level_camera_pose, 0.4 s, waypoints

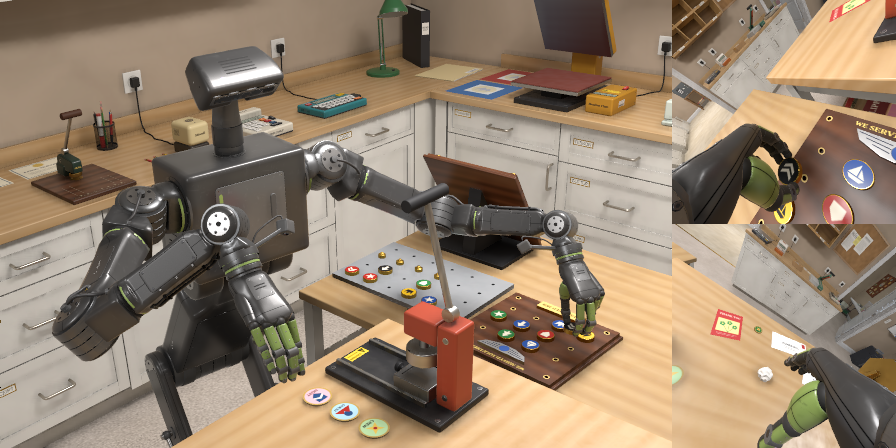R -122 708 1107, 0 100 0, 59 0 -80, 96, tips 15 -12 123, 21 106 124, 4 106 125, -13 107 122, -28 104 102. L 489 939 1545, -1 100 -1, -31 1 95, 32, tips 14 -21 124, 24 -68 126, 6 -68 125, -10 -42 56, -22 -42 51. Base. Camera 1822, -2 40 92, 100 4 0
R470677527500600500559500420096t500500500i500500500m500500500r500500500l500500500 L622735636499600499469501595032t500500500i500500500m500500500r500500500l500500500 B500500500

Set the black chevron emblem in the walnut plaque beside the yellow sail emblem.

L622741637499600499469501595017t501485497i499507499m500506498l501501501
